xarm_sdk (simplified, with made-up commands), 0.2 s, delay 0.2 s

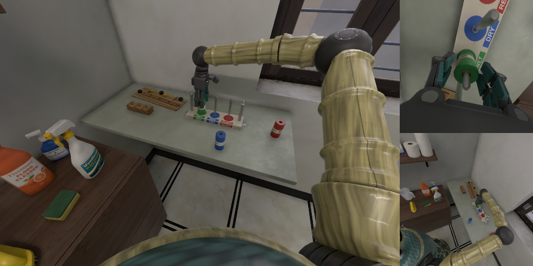R 852 -201 998, 0 0 -100, -83 55 0, 60. Base. Head -13 44. Camera 131 -20 1464, 70 -17 -69, -23 -97 0
arm.set_servo_cartesian([851.6, -201.2, 998.0, -180.0, 0.0, -123.4])
arm.set_gripper_position(456)
base.move(0.0, 0.0, 0.0)
head.move(-13.4, 43.5)

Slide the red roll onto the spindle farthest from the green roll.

arm.set_servo_cartesian([845.3, -209.2, 1036.8, -179.9, 0.0, -123.4])
base.move(-0.1, 0.0, 0.0)
